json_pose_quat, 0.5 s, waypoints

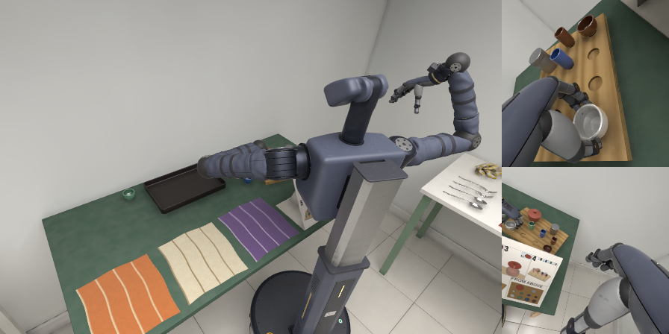R 260 -361 1322, -6 13 -99, 97 25 -3, 96, tips 15 -12 123, 21 106 124, 4 106 125, -13 107 122, -28 104 102. L 493 82 848, 3 0 -100, -49 87 -2, 43, tips 15 -16 124, 24 -75 125, 6 -73 125, -10 -43 56, -22 -41 51. Base. Camera -630 534 1760, 77 -23 -59, -24 -97 7
{"right": {"position": [0.260, -0.361, 1.322], "rotation": [0.065, -0.613, -0.787, -0.031], "gripper": 0.096, "thumb": [0.015, -0.012, 0.123], "index": [0.021, 0.106, 0.124], "middle": [0.004, 0.106, 0.125], "ring": [-0.013, 0.107, 0.122], "little": [-0.028, 0.104, 0.102]}, "left": {"position": [0.493, 0.082, 0.848], "rotation": [0.015, -0.256, 0.967, -0.004], "gripper": 0.043, "thumb": [0.015, -0.016, 0.124], "index": [0.024, -0.075, 0.125], "middle": [0.006, -0.073, 0.125], "ring": [-0.010, -0.043, 0.056], "little": [-0.022, -0.041, 0.051]}, "base": [0.000, 0.000, 0.000]}

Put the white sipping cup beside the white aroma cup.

{"left": {"gripper": 0.051, "thumb": [0.015, -0.012, 0.124], "index": [0.024, -0.080, 0.126], "middle": [0.006, -0.078, 0.126], "ring": [-0.010, -0.044, 0.055], "little": [-0.021, -0.041, 0.052]}}
